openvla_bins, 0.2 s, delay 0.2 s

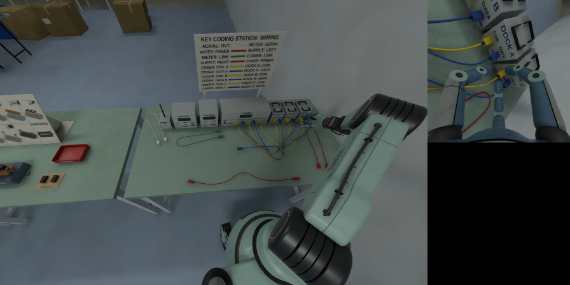R 573 -141 901, -19 -25 95, 75 -66 -2, 29, tips 0 -23 147, 18 11 146, -20 11 147. Base. Head -11 56. Camera 767, 0 -55 -83

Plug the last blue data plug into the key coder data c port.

90 140 118 127 108 96 53 128 128 128 128 128 128 128 128 128 128 128 128 128 128
